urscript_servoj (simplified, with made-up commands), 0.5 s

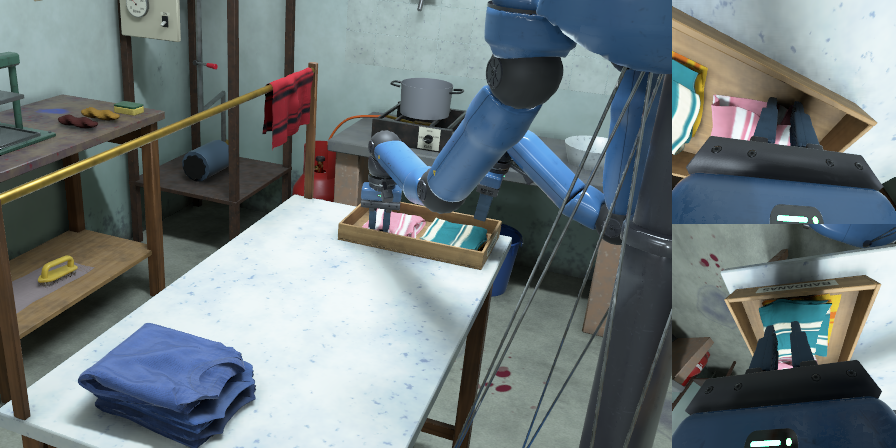R joints -4 -11 134 -4 -113 -22, 371 -206 94, 18 -5 -98, -40 91 -12, 22. L joints -29 34 61 0 -95 -24, 562 -53 19, 0 0 -100, 80 60 0, 22. Torso joints 670. Base. Camera -499 1269 759, 62 -68 -39, -72 -69 5
right: servoj([-0.0782, -0.1972, 2.3446, -0.0658, -1.9707, -0.3799])
right: rq_move(197)
left: servoj([-0.5091, 0.5895, 1.0632, -0.0005, -1.6514, -0.4190])
left: rq_move(195)
set_torso([0.670])
set_base([0.000, 0.000, 0.0000])

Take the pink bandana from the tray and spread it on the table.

right: servoj([-0.0781, -0.1960, 2.3435, -0.0657, -1.9713, -0.3800])
left: servoj([-0.5109, 0.5854, 1.0632, -0.0065, -1.6481, -0.4178])
left: rq_move(220)
set_base([0.000, 0.000, -0.0003])
